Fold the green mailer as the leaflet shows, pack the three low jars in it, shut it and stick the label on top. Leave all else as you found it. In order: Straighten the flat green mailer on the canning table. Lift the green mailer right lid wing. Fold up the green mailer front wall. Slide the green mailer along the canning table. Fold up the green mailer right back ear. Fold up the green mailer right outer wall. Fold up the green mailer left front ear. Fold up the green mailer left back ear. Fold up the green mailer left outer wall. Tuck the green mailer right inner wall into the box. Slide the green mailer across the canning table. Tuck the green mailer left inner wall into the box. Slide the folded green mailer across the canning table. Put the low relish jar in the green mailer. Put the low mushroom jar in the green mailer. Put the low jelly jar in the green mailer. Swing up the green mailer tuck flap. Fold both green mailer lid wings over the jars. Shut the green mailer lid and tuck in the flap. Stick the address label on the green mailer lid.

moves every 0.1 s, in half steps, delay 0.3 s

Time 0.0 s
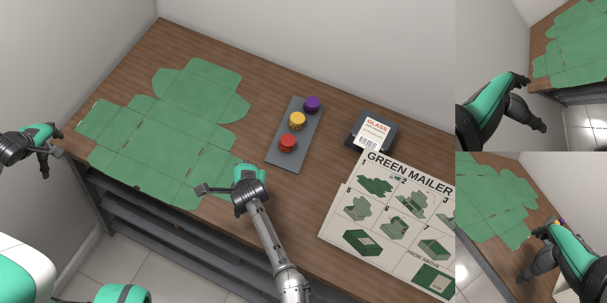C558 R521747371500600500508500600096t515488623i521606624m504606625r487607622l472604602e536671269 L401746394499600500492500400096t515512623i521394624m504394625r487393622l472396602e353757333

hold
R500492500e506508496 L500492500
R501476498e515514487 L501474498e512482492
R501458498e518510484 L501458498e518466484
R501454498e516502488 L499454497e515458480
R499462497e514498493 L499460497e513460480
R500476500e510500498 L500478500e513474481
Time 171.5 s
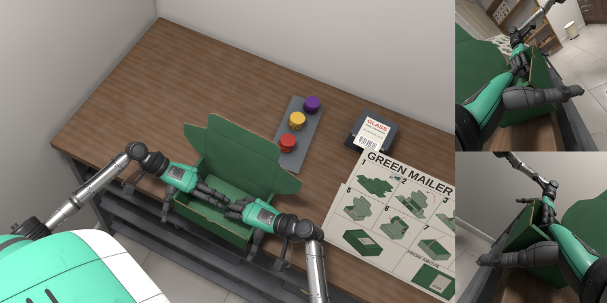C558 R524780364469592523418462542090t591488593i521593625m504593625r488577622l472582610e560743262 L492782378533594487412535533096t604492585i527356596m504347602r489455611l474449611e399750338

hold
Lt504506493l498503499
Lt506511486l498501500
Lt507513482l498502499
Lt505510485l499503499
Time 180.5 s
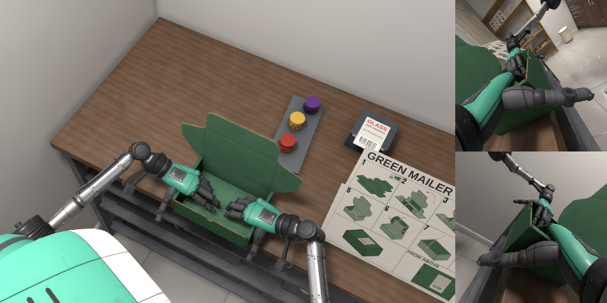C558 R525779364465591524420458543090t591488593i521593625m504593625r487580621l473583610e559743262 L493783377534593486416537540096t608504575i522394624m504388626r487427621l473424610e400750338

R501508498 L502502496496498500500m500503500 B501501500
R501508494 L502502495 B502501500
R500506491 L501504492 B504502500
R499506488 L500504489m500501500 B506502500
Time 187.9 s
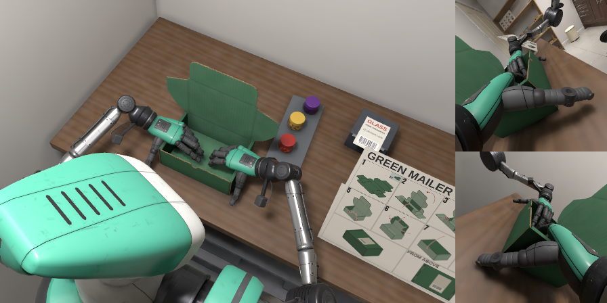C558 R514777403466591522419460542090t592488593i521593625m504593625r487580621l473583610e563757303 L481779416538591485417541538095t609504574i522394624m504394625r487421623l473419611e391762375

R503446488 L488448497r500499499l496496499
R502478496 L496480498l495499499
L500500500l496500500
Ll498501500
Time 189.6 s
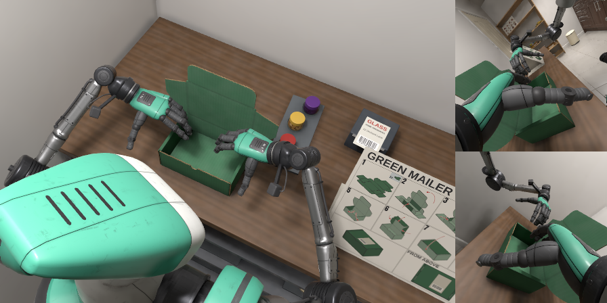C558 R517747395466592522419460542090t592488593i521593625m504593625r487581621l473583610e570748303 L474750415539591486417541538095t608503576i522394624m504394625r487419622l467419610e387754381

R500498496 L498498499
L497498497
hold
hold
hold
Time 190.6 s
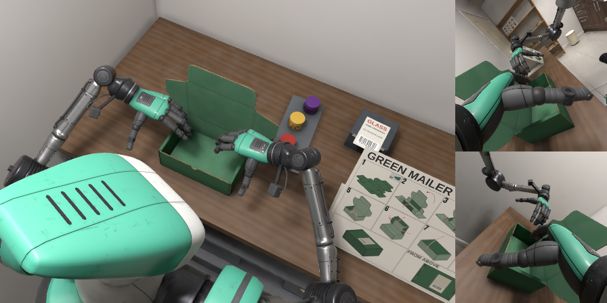C558 R517746395466591522419460542092t589487596i521594625m504593626r487580621l473583610e570748303 L474750414539591486417541538095t608503576i522394624m504394625r487419622l467419610e386754381

Rt461504507i502506499r502483458l503475455
Ri501503499l501493470
Rl500502488
Rl500501496
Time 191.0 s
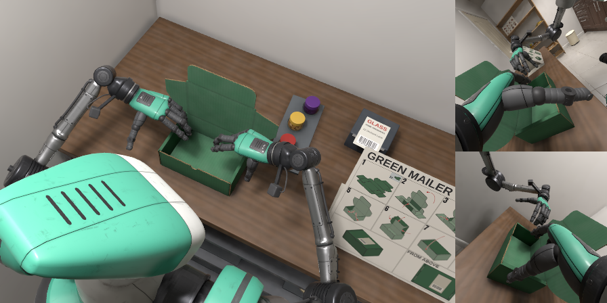C558 R517746395466591522419460542096t523486623i523604625m506605626r490541576l478537574e570748303 L474750414539591486417541538095t608503576i522394624m504394625r487419622l467419610e386754381

Rr500500498 Le507506499
Le520516494
Rl501500499 Le533524490
Le529520493
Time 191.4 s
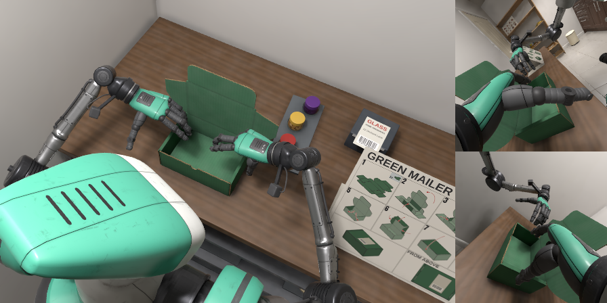C558 R517746395466591522419460542096t515487623i524606624m506606626r490540567l478539561e570748303 L474750414539591486417541538095t608503576i522394624m504394625r487419622l467419610e386754381

L500500500
hold
hold
hold
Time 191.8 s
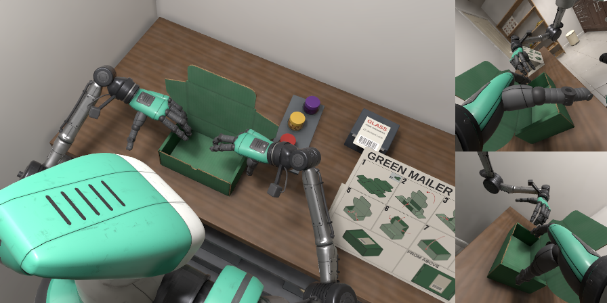C558 R517746395466591522419460542096t515487623i524606624m506606626r490540566l479539560e570748303 L474750414539591485417541538095t608503576i522394624m504394625r487419622l467419610e392758380

R544508495497514497500t500503501i500492501m500497500 L474494510499484488500t488505515i502507501m502503500r501524488l504520496
R589516491493526495500t500509501i500487501m500491499 L449488521495468476500t461509535i502512501m502509500r503542456l510542475
R609518487493532495500t500512501i500485501m500489500 L438486523496462470500t432503544i502514501m502512500r503534447l511537450
R609520487493534495500t500511500i500489500m500488500 L438486523498462471500t422491532i501512500m501512500
R610520494493534495500t499511500i500494500m500489500 L438486523498460471500i500512500m500512500
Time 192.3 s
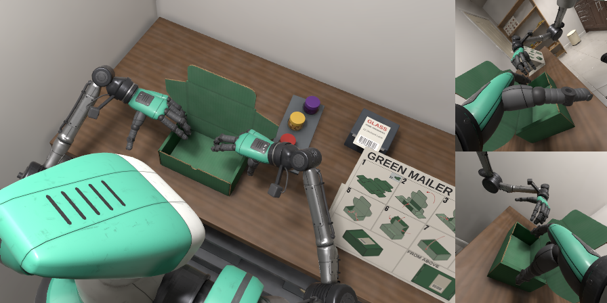C558 R523748395469592522421462548096t515489623i524600625m506604626r490540566l479539560e573747298 L470749416545589488417546531095t601507585i523399625m505395625r488436615l469432608e388761374

R606518507493534495500t500505501i500497500m500497500 L439488524498460471500t474490503i500511500m500512500
R594514530490534493500t500515500i499492500m500493499r500501498l500500498 L441488524497462472500t493491500i500512500m500512500
R579508554488534493500t500502500i500499500m500499500r500501500l500500499 L441488524497462472500t498490500i500510500m500512500
R550502579487532490500t500508500i500496500m500495500r500500499l500500499 L441488524496462470500t499490500i500505500m500510500
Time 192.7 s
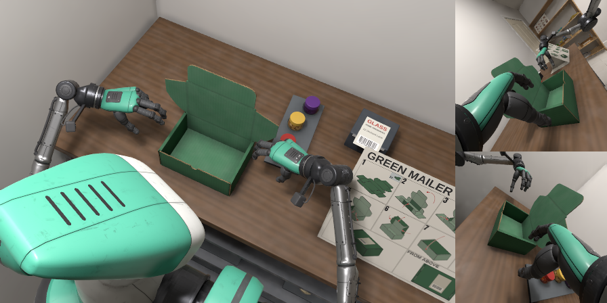C558 R547752393477594525435466568069t515504624i524587625m506589625r490540566l479539560e576744288 L458745422565576503424565507073t519501625i524416625m506411625r490460567l479461560e384768357

R522500599485528489500t500495500i500504500m500500501r500500501l500500501 L445490521497466472500t500490500i500503500m500505500
R497498610484522491500i500503500 L466494513498478484500t500490500m500503500
R484498606484516491500m500501500r500500501 L487500505t500490500
R484498567491510491500 Lt500494499i500504499m500505499r499500499l500500499
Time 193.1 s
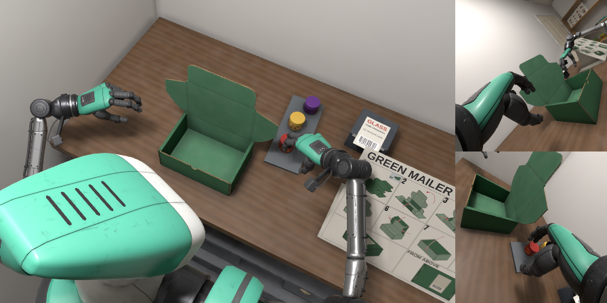C558 R561754404486597521450475583059t515511625i524584625m506587625r490541565l479539559e577742296 L447742427575563520438578488051t515492625i524426625m506424625r491460567l479461560e387773347

R491496526 Lt500499500i500501500m500501500l500499500
R497498503 Lt500499500i500499500l500500501
Lt500499500l500500501
Lm500499500
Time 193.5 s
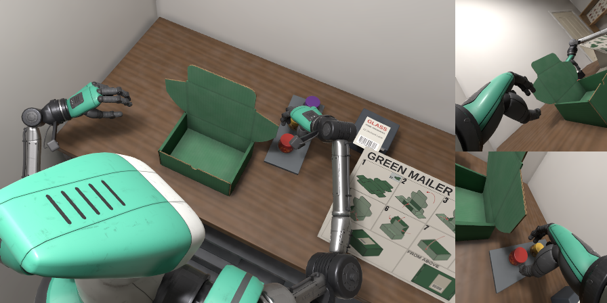C558 R560753423494599512460487590064t515507625i524586625m506586625r490540566l479539560e571737317 L442742429577557527446582481037t515480625i524428625m506428625r490460566l479461559e389774343

hold
hold
R499500502 L500498500
hold
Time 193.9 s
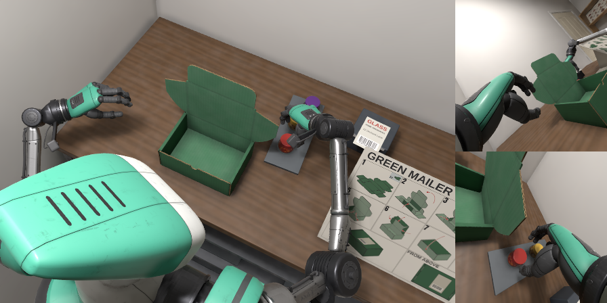C558 R560753423495599512460487591064t515507625i524586625m506586625r490540566l479539560e571737317 L443741429577558527445582482037t515479624i524427625m506428625r490460566l478461560e389774343

R500498500
hold
L500500500
R501510498
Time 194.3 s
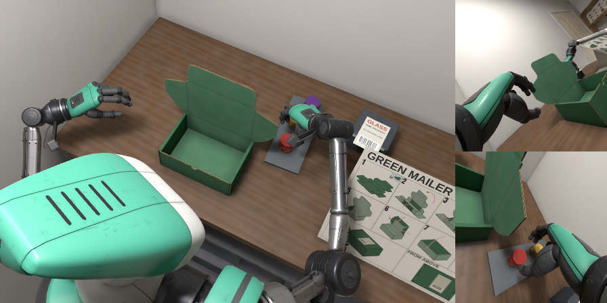C558 R559753424495599512460487591064t515507625i524586625m506586625r490540566l479539560e571737317 L443741429577558527445582482037t515479624i524427625m506428625r490460566l478461560e389774343

R502528496
R501542494
R501544494
R502542496500502500500e501512487
R501540498e500508491
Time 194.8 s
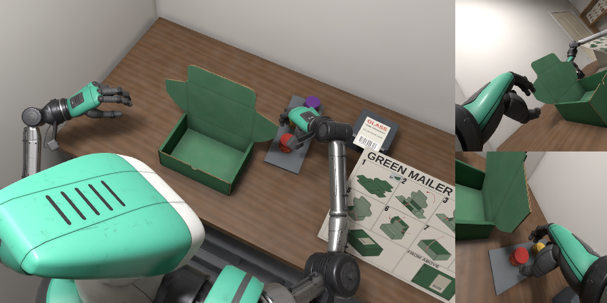C558 R560758423495599512460487591064t515507625i524586625m506586625r490540566l479539560e571739316 L443741429577558527445582482037t515479624i524427625m506428625r490460566l478461560e389774343

R500534500
R498526499
R498518499 L500500500
hold
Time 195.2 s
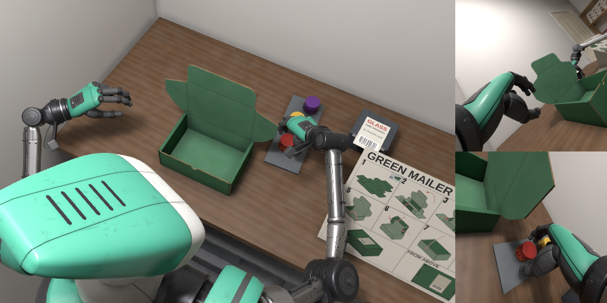C558 R560767423495599512461487591064t515507625i524586625m506586625r490540566l479539560e570741314 L443741429577558527445582482037t515479624i524427625m506428625r490460566l478461560e389774343

hold
hold
hold
hold
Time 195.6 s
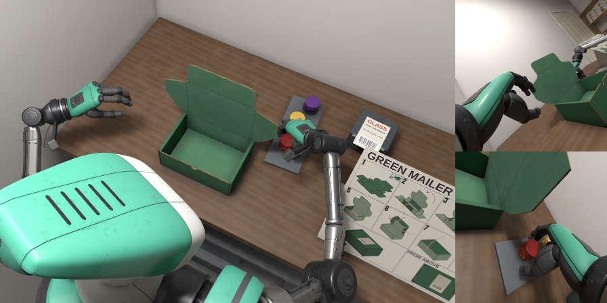C558 R560769423495599512461487591064t515507625i524586625m506587625r490540566l479539560e570742313 L443741429577558527445582482037t515479624i524427625m506428625r490460566l478461560e389774343

R501498498
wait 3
Rt500504500i500495500m500495500
hold
Ri500495500m501500500
Rt500504500i500495500m500502500
Ri500495500
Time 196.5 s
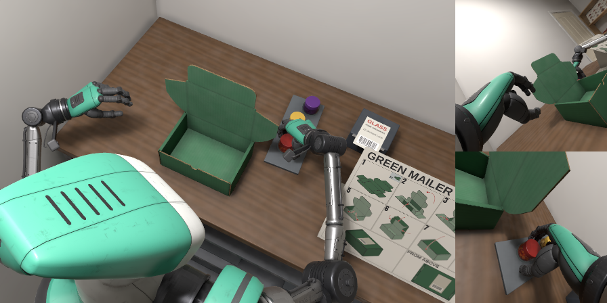C558 R560769423495599512461487591061t515509625i524584625m506585625r490540566l479539560e570742313 L443741429577558527445582482037t515479624i524427625m506428625r490460566l478461560e389774343

Rt500504500i501500500
Rt500503500i500501500
Rt500504500i500502500
Rt500504500
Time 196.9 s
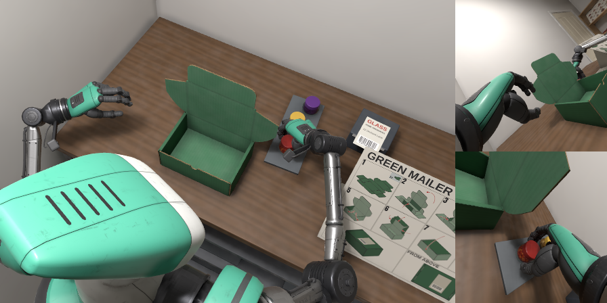C558 R560769423495599512461487591054t515513625i524579625m506586625r490540566l479539560e570742313 L443741429577558527445582482037t515479624i524427625m506428625r490460566l478461560e389774343

Rt500504500
Rt500504500
Rt500504500
Rt500504500
Rt499504500
Rt499504500
Rt500501499i500499500m500499500
Rt501507498i499496499m500496499r500500499l500500499
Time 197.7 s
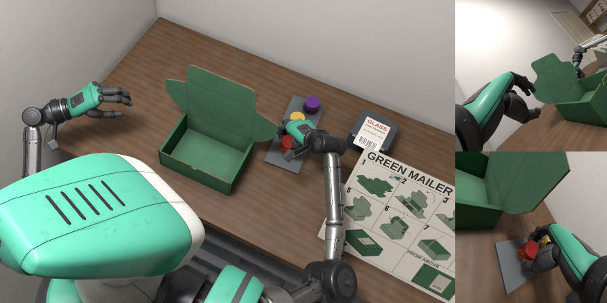C558 R560769423495599512461487591047t516522625i524581625m506586625r490540566l479539560e570742313 L443741429577558527445582482037t515479624i524427625m506428625r490460566l478461560e389774343

Rt501514496i499492499m500492499r500500497l501500497
Rt501518495i499490499m500491498
Rm500493499r500500497l501501497
R500488500t501517496i499489499m500492499r500500497l501500498
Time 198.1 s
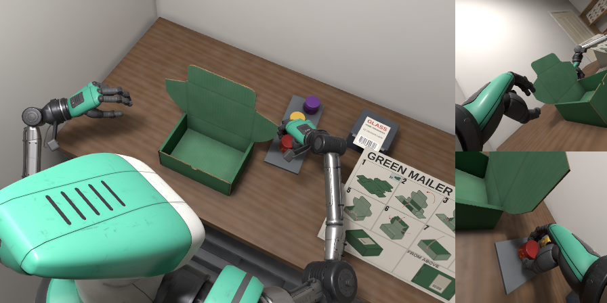C558 R560769423495599512461487591042t515524624i524580625m506584625r490540565l478539559e570742313 L443741429577558527445582482037t515479624i524427625m506428625r490460566l478461560e389774343

R501468498l500500498
R500458491504502502500m500492499r500500497l500500498
R501462478507504503500t502518495l500500498
R500474456512508503500
R494486430518514504500r500501497l500501498
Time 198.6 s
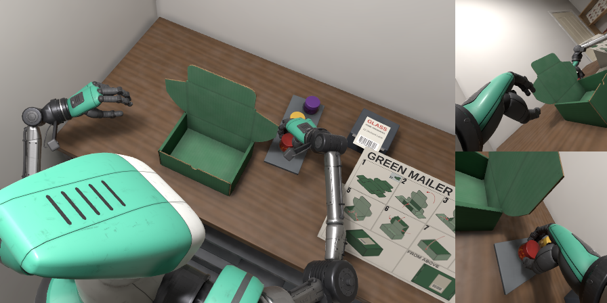C558 R560765422495599513461486591039t515525624i524578625m506582625r490540561l479540555e571741313 L443741429577558527445582482037t515479624i524427625m506428625r490460566l478461560e389774343

R481490415523518503500
R466486413523522502500
R446476428522524501500
R429466449518524499500r499501499l500501499
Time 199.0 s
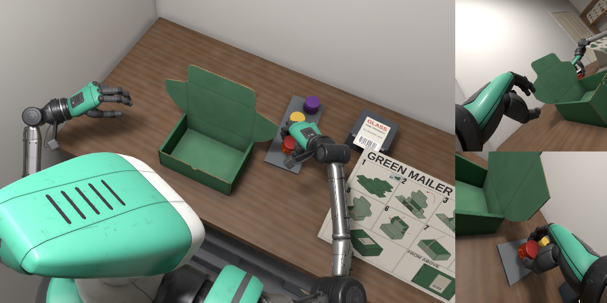C558 R560761414494597522467477592039t515525624i524578625m506582625r490540558l479540553e574743301 L443741429577558526445582482037t515479624i524427625m506428625r490460566l478461560e389774343

R418460473513524499500
R413458494509524500500
R410458515504522500500
R411462528500520500500
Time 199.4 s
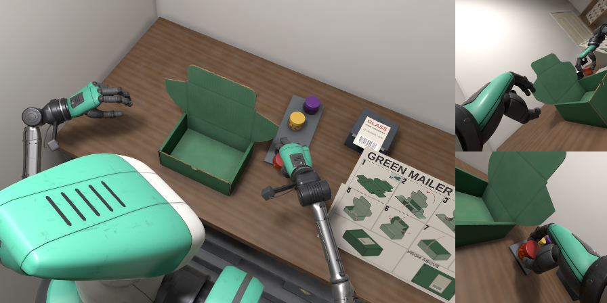C558 R548755398500592539486461591039t515525624i524578625m506582625r490542556l478541551e575746280 L443741429577558527445582482037t515479624i524427625m506428625r490460566l478461560e389774343

R411470537496518500500
R411478544493518501500
R408486545489516504500
R408494545487514505500e436496611
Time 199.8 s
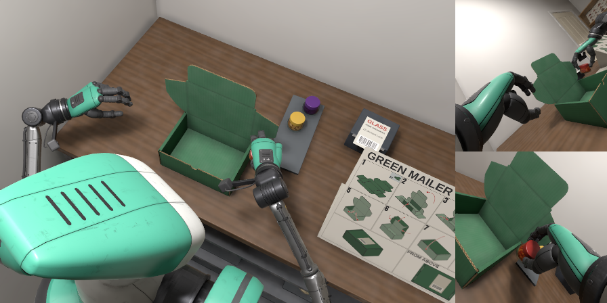C558 R529747402506591541501459591039t515525624i524578625m506582625r490542556l478542551e565755299 L443741429577558527445582482037t515479624i524427625m506428625r490460566l478461560e389774343

R409500543482512505500
R409506543480512506500e436472594
R408506545479512508500e449448591
R412502546478512510500e459428589
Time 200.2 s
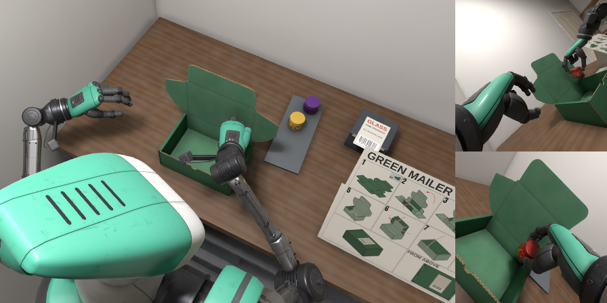C558 R512745410508594534512466593039t515525624i524578625m506582625r490542556l478542551e555756318 L443741429577558527445582482037t515479624i524427625m506428625r490460566l478461560e389774343

R434498536481510509500e468438567
R469498517e484468530
hold
hold
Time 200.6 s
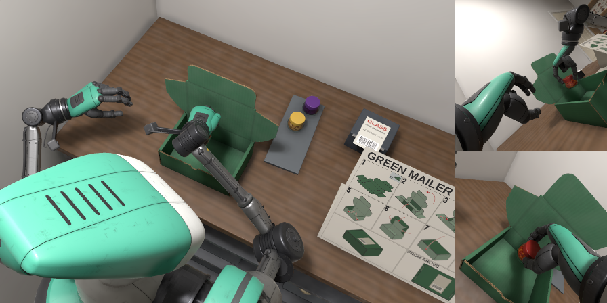C558 R493747418505598517522482596039t515525624i524578625m506582625r490542556l478542551e543746338 L443741429577558527445582482037t515479624i524427625m506428625r490460566l478461560e389774343

hold
R500498500
R500502500
R501524498
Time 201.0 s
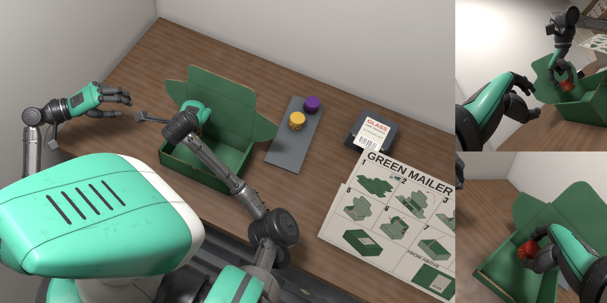C558 R488747420504599513524486596039t515525624i524578625m506582625r490542556l478542551e540742342 L443741429577558527445582482037t515479624i524427625m506428625r490460566l478461560e389774343

R502546496
R500558496
R499560497
R501560498
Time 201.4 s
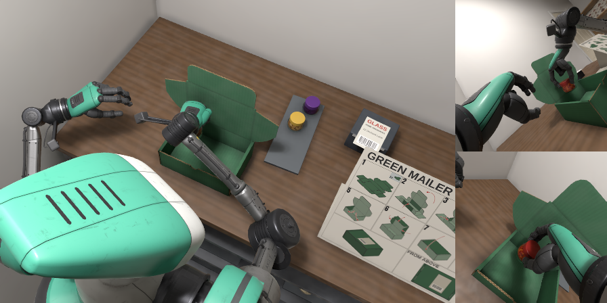C558 R489750420504599513524486596039t515525624i524578625m506582625r490542556l478542551e541745340 L443741429577558527445582482037t515479624i524427625m506428625r490460566l478461560e389774343

R501556498
R499546497e504512486
R500534500e504506491
R500524500
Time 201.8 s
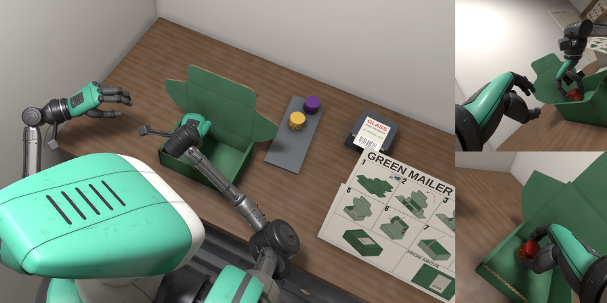C558 R489762420504599513524486596039t515525624i524578625m506582625r490542556l478542551e542749336 L443741429577558527445582482037t515479624i524427625m506428625r490460566l478461560e389774343

R501516498
R498506499
hold
R500498500
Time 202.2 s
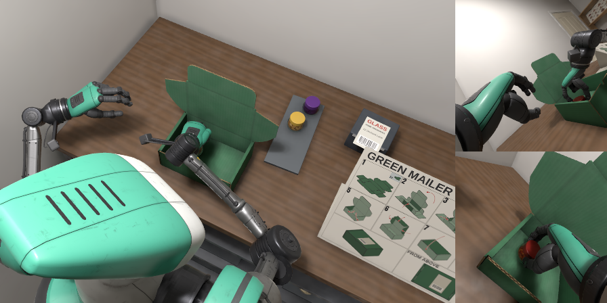C558 R489770420504599513524486596039t515525624i524578625m506582625r490542556l478542551e542751333 L443741429577558527445582482037t515479624i524427625m506428625r490460566l478461560e389774343

hold
R501500498t501513497i500493499m500494499r500501500
Rt500505499i500497500m500498500
R500502500t500499500i500501500m500501500r500499500
Rt500499500m500501500r500499500
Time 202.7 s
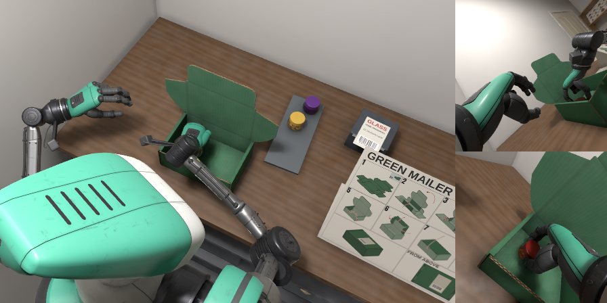C558 R489771420504599513524486596039t515525624i524578625m506582625r490542556l478542551e542752333 L443741429577558527445582482037t515479624i524427625m506428625r490460566l478461560e389774343

Rt500498500i500502500m500502500
Rt500498500i500503500m500503500
R500496500t500492500i500506500m500506500r500500501l500499501
R500484500t500485500i500508500m500508500r500498503
R500470500i500505500m500505500r500499506l501498505
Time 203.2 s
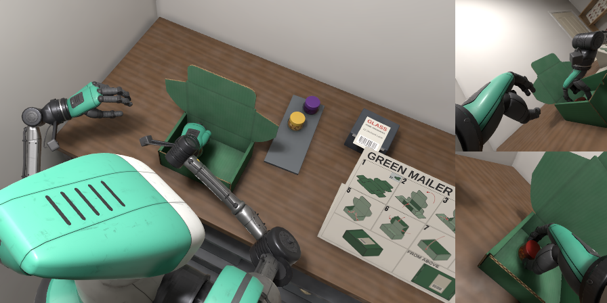C558 R489771420504599513524486596044t515523624i524580625m506584625r490541556l478542551e542752333 L443741429577558527445582482037t515479624i524427625m506428625r490460566l478461560e389774343

R500454500i500501500m500501500r500499504l501499504
R500442500m500498500r500500503l501498504
R503432497m500496500r500500502l501499503
R513428490502500501500r500500502
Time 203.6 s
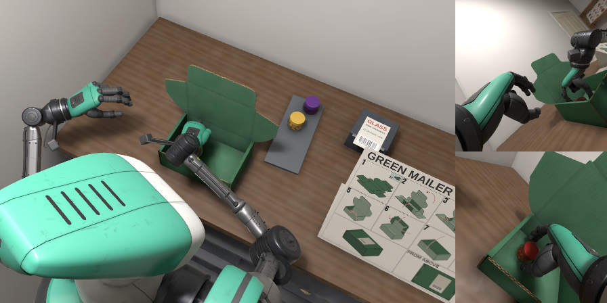C558 R489768420504599513524486596064t515510624i524588625m506591625r490540559l478540553e542751334 L443741429577558527445582482037t515479624i524427625m506428625r490460566l478461560e389774343

R531432474504496500500r500500502l500500502e537478495
R553438458508492501500m500499500r500500502e566478474
R570442446510488502500r500500502e579486454
R580444442511488500500l500501501
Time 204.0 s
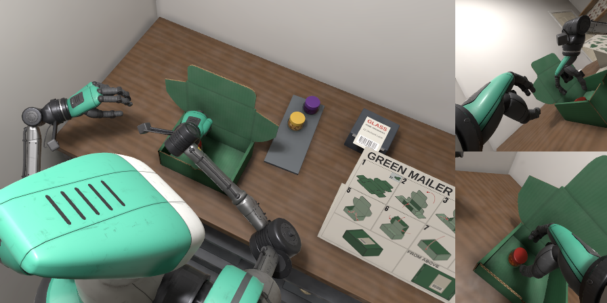C558 R490755419503599514524486596064t515508624i524587625m506588625r490540563l479538558e542747337 L443741429577558527445582482037t515479624i524427625m506428625r490460566l478461560e389774343

R585442446511486500500
R589438452511486500500
R595438463511486500500
R598440476511484500500
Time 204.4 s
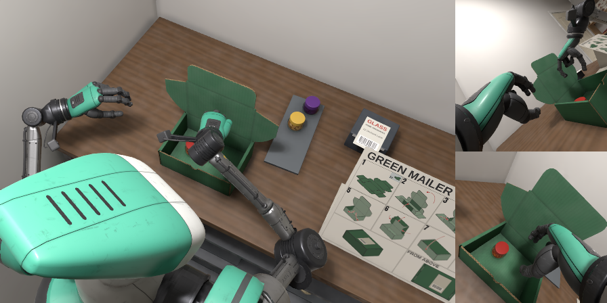C558 R506741408501597523516478596064t515508624i524587625m506587625r490540566l478539559e561743325 L443741429577558526445582482037t515479624i524427625m506428625r490460566l478461560e389774343

R602450492509482500500
R604460511509480500500
R603480534507480499500
R597502554505478498500
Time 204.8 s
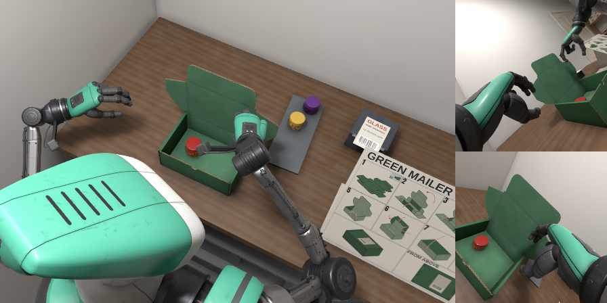C558 R526728401498595530504470595064t515508624i524587625m506587625r490540566l478539559e573740310 L443741429577558527445582482037t515479624i524427625m506428625r490460566l478461560e389774343

R586526568503478499500
R573542578501480498500
R560558581497482497500
R551568584495482496500
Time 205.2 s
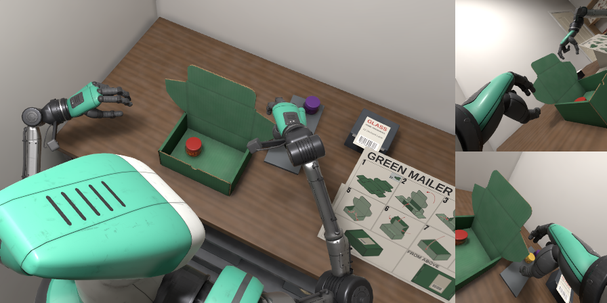C558 R547725410493594533489466593064t515508624i524587625m506587625r490540566l478539559e575738307 L443741429577558527445582482037t515479624i524427625m506428625r490460566l478461560e389774343

R545576581495482496500
R541578579496482494500
R542574573496484494500
R544568568496486494500
